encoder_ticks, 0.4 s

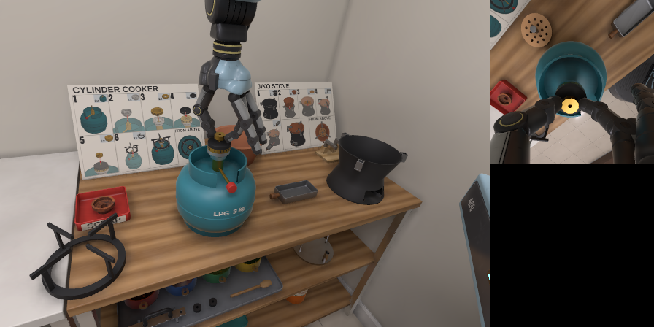R joints -40 42 -56 106 42 56 135, 697 -2 270, 0 0 -100, -98 -19 0, 24, tips 0 -27 176, 30 99 175, 0 19 177, -30 104 173. Torso joints 567. Camera 363 493 552, 39 -76 -52, -85 -52 11
1595,2525,1417,3253,2526,2680,3580,24,0,-27,176,30,99,175,0,19,177,-30,104,173,567

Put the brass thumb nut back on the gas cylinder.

1641,2488,1490,3253,2466,2649,3322,37,0,-33,175,30,112,167,0,28,177,-30,115,165,567
